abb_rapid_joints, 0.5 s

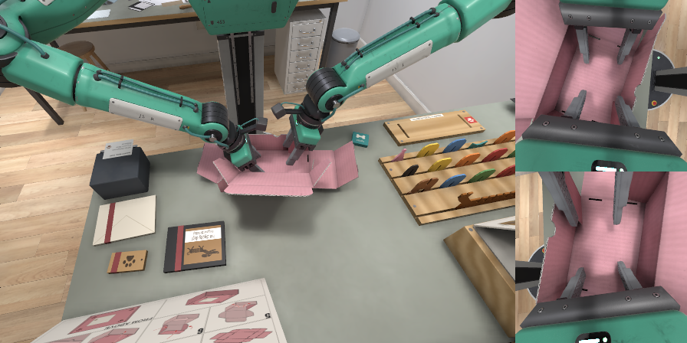R joints 83 33 -121 113 73 -31 -8, 451 -32 23, -1 50 -87, 100 3 1, 62. L joints 88 32 -118 115 80 -47 -13, 454 53 60, -4 -30 -95, -99 12 0, 56. Torso joints 702. Base. Camera 881 -108 579, -59 10 -80, 19 98 -2
T_ROB_R: MoveAbsJ [83.4,33.0,-121.3,112.5,73.5,-31.0,-8.5], vmax, fine, tool0;
T_ROB_R: g_MoveTo 62.1;
T_ROB_L: MoveAbsJ [88.2,32.1,-117.8,114.8,79.8,-47.4,-12.8], vmax, fine, tool0;
T_ROB_L: g_MoveTo 56.1;
Set_torso [702.1];
Set_base [0.0,0.0,0.0];

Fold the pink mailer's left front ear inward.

T_ROB_R: MoveAbsJ [83.5,33.9,-120.5,113.2,73.8,-30.5,-8.9], vmax, fine, tool0;
T_ROB_R: g_MoveTo 63.6;
T_ROB_L: MoveAbsJ [90.6,33.3,-116.9,117.1,78.9,-48.4,-16.0], vmax, fine, tool0;
T_ROB_L: g_MoveTo 56.0;
Set_torso [701.0];
Set_base [-0.2,-0.1,0.0];
